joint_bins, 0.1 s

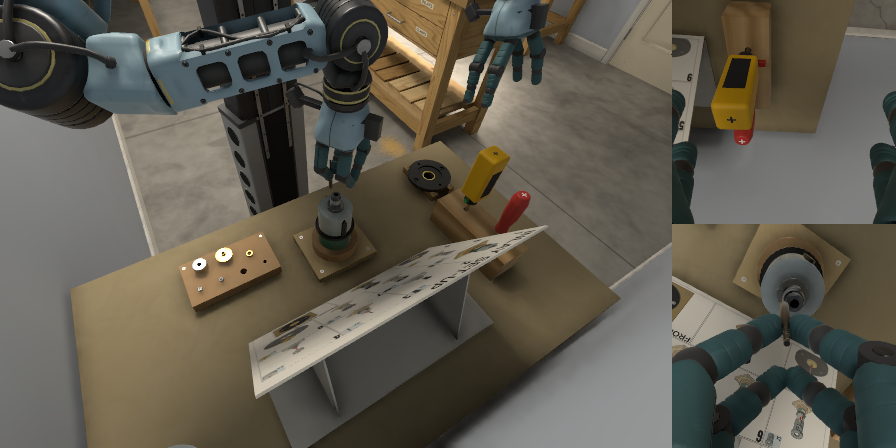R joints 35 42 -62 121 50 -97 -44, 355 -135 1059, 0 -1 -100, -33 94 -1, 1, tips 19 -7 131, 19 10 131, -19 7 130, -19 -4 131. L joints 55 60 -74 128 53 -80 -31, 427 185 1122, 30 -4 -95, 15 99 0, 112, tips 19 66 131, 19 -66 131, -19 -66 131, -19 66 131. Torso joints 944. Base. Camera 631 -408 1442, -43 42 -80, 67 74 2

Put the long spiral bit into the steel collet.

128 127 127 126 127 129 128 0 128 129 128 128 127 128 128 127 128 128 129 128 128 128 128 128 128 128 128 255 128 128 128 128 128 128 128 128 128 128 128 128 128 128 128 128
